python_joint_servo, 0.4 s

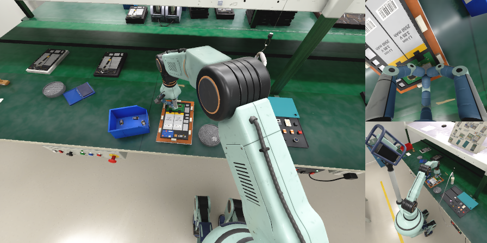R joints -30 45 67 -6 58 3, 523 312 31, 0 0 -100, 87 50 0, 5, tips 0 -11 132, 9 5 132, -9 5 132. Torso joints 160. Base. Head 5 58. Camera 50 216 636, 53 5 -85, 9 -100 0
arm.servo_j([-0.520, 0.785, 1.170, -0.111, 1.017, 0.049])
arm.gripper.move(0.005)
arm.move_thumb(0.000, -0.011, 0.132)
arm.move_index(0.009, 0.005, 0.132)
arm.move_middle(-0.009, 0.005, 0.132)
torso.move(0.160)
base.move(0.000, 0.000, 0.000)
head.move(0.086, 1.012)

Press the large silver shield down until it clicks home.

arm.servo_j([-0.519, 0.796, 1.174, -0.112, 1.000, 0.050])
arm.gripper.move(0.007)
arm.move_index(0.010, 0.005, 0.133)
arm.move_middle(-0.010, 0.006, 0.133)
